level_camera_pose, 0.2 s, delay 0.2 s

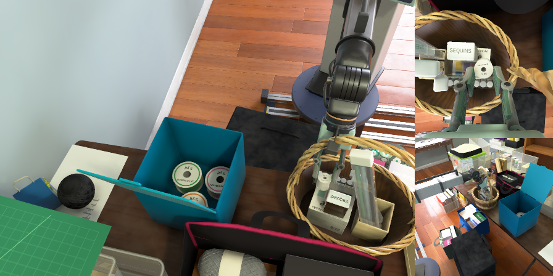R 191 785 417, -16 88 -44, -94 0 34, 31. Base. Camera 966, -10 82 57, 99 12 0
R548696354484588456406500534031 B500500500

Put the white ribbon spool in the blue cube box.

R549678369481584450407500536027
